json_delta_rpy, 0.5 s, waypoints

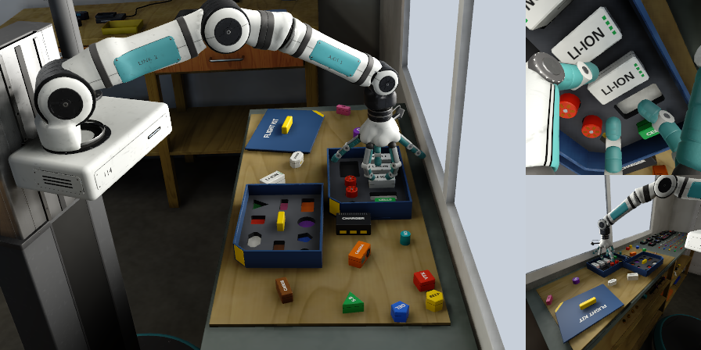R 617 443 877, 1 1 -100, 32 -95 -1, 56, tips 0 -36 146, 112 -37 130, 21 29 146, -21 29 146, -112 -36 129. Base. Camera 927 -915 1708, -37 78 -52, 92 38 -8

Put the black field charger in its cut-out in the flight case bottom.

{"arm": {"position": {"x": 0.6, "y": 0.2, "z": 22.7}, "rotation": {"roll": 0.0, "pitch": 0.1, "yaw": 0.0}, "grip": 0.61, "thumb": {"thumb_x": 0.0, "thumb_y": -21.2, "thumb_z": 0.1}, "index": {"index_x": -0.1, "index_y": 0.7, "index_z": 0.3}, "middle": {"middle_x": 12.7, "middle_y": 17.5, "middle_z": 0.1}, "ring": {"ring_x": -12.5, "ring_y": 17.5, "ring_z": 0.1}, "little": {"little_x": 0.0, "little_y": -0.1, "little_z": -0.1}}, "base": {"forward": 0.0, "left": 0.1, "turn_left": 0.0}}
